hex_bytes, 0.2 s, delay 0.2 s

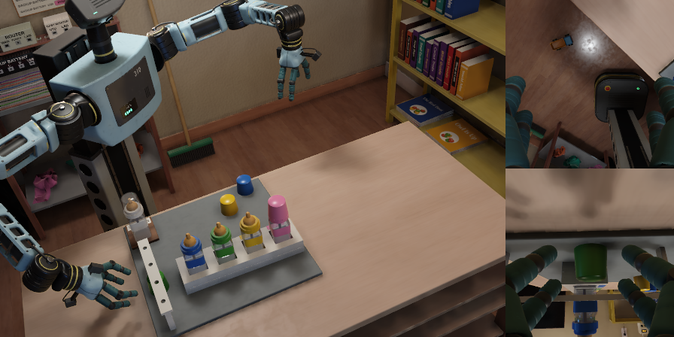R -448 1041 807, 64 71 29, -39 -2 92, 57, tips 19 -37 131, 19 37 131, -19 36 131, -19 -37 131. L 34 853 1399, 0 100 0, -46 0 -89, 112, tips 19 66 131, 19 -66 131, -19 -66 131, -19 66 131. Base. Camera 1107, -7 64 76, 99 11 0

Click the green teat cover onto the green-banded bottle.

7AF8098E57F57FF7F77BE800800800800800800800800800800800800800800800800800800000800800800800800800800800800800800800800800800
